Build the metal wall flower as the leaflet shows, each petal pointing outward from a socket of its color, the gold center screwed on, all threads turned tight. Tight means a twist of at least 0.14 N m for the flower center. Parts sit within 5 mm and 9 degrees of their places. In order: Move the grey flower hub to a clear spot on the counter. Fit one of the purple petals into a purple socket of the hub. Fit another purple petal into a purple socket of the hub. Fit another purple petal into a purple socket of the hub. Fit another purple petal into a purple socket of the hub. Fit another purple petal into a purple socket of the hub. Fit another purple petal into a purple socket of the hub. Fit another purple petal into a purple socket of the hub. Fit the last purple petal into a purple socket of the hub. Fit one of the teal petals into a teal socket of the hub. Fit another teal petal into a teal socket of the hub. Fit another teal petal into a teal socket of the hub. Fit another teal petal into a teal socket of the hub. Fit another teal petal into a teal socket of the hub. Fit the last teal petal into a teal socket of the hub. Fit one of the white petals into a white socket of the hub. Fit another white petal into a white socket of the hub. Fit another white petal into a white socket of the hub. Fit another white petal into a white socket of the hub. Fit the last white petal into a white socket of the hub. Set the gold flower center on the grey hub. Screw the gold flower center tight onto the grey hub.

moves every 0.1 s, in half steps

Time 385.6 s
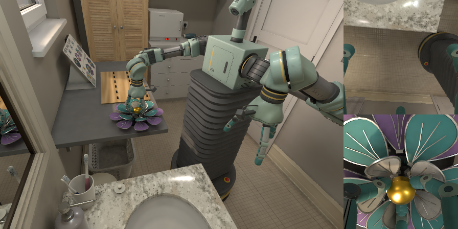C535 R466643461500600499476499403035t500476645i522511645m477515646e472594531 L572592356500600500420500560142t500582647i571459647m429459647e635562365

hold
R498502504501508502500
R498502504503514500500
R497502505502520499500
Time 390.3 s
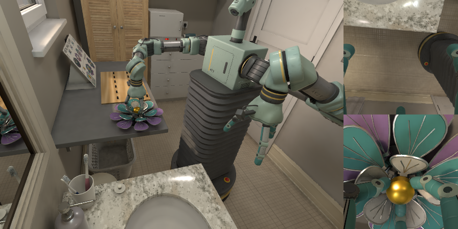C535 R466643461500600501599500512036t500475645i521512646m476514646e470579531 L572592355500600500420500560142t500582647i571459647m429459647e636562365

Rt500525487i467481476m533481478
hold
Ri467481477
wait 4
R500494503
hold
hold
Rt500513495i482489491m518490492
Rt500499500i499500500m501500500
Rt500498500i501501500m499501500
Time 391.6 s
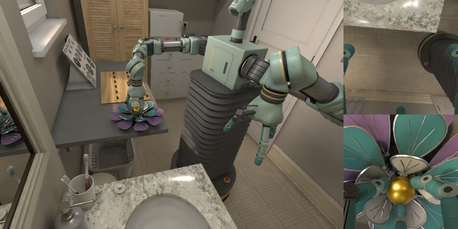C535 R466643461500600501599500512038t500474645i522512646m475515646e470579531 L572592355500600500420500560142t500582647i571459647m429459647e636562365

Rt500497500i502501500m498501500
hold
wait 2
Rt500499500
R503498503499508498500
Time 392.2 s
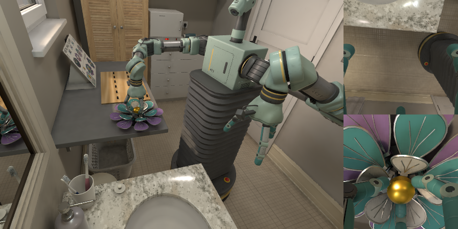C535 R466643461500600501599500512042t500472645i524513646m473516646e470579531 L572592355500600500420500560142t500582647i571459647m429459647e636562365

R503498503497522500500
R503498503498538501500t500498500
R503498503500546500500
R503498503500542500500
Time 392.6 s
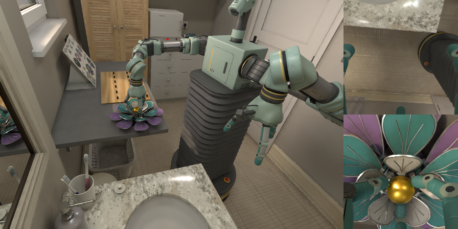C535 R466643461500600500600500494042t500471645i524513646m474516646e470580531 L572592356500600500420500560142t500582647i571459647m429459647e636562365

R501498502500528500500
R500500503
Ri500501499
hold
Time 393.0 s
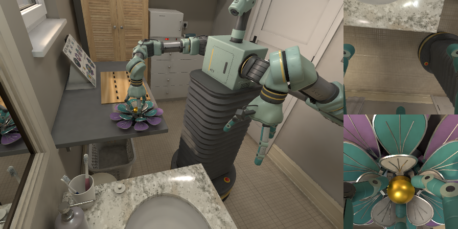C535 R466643461500600500599500485042t500471644i524513646m473516646e470580531 L572592355500600500420500560142t500582647i571459647m429459647e636562365

hold
Rt500500502i501502501m503498501
hold
Rt500501502i501502501m499500500
Rt500502501
Rt500503501
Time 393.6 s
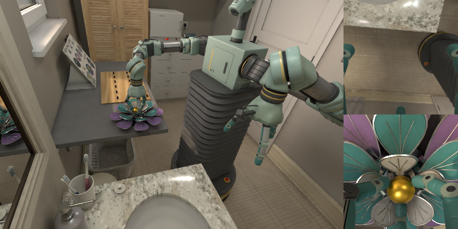C535 R466643461500600500599500485041t500473646i525513646m473516646e470580531 L572592355500600500420500560142t500582647i571459647m429459647e636562365

Rt500503499i494498498m507496498
Rt500514494i480489491m522487491
Rt500524487i468482480m533481481
Rt500527485i466481477m535480477
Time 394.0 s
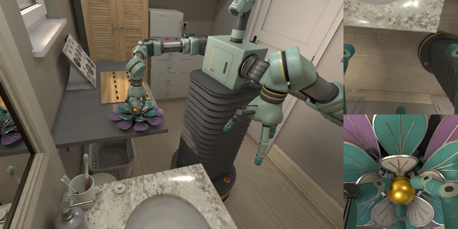C535 R466643461500600500599500485036t500476645i522511645m475514646e470581531 L572592355500600500420500560142t500582647i571459647m429459647e636562365

Rt500526486i467482478
Rt500520490i473486484m529485484
Rt500517492i476488487m526487487
hold
Rt500520490i473487484m529484484
Rt500523488i470485481m532483481
Rt500526486i467483478m535481477
hold
Rm535481478
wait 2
R503500503500506500500
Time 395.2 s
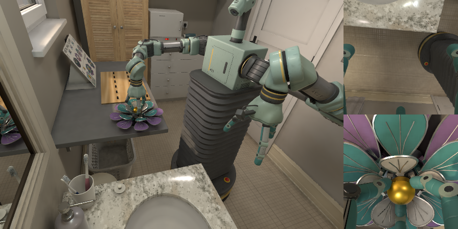C535 R466643461500600500599500485035t500476645i522511645m475514646e470581531 L572592355500600500420500560142t500582647i571459647m429459647e636562365

R503502503500512500500
R503502503500516500500
R503502503500518500500
R503502503500514500500i466485479
